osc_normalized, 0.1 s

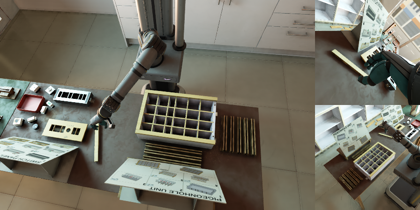R 560 -170 133, 6 2 -100, 22 -97 0, 32, tips 13 17 104, 17 62 105, 3 61 105. Base. Camera 877 252 1079, -45 -15 -88, -17 98 -8

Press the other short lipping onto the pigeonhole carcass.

[0.073, -0.089, -0.050, -0.005, 0.022, 0.035, 0.19, 0.000, 0.000, 0.000, 0.000, 0.000, 0.000, 0.000, 0.000, 0.000, 0.000, 0.000, 0.000]
